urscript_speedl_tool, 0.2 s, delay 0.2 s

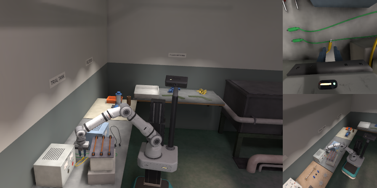R -428 1002 1447, 0 99 14, 100 0 0, 25. Base. Camera 1048, 1 31 95, 100 -4 0

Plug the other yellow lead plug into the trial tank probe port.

speedl(in_tool([-0.005, -0.002, 0.045, 0.00, 0.00, 0.00]), a=5)
rq_move(197)
set_base([0.000, 0.000, 0.00])
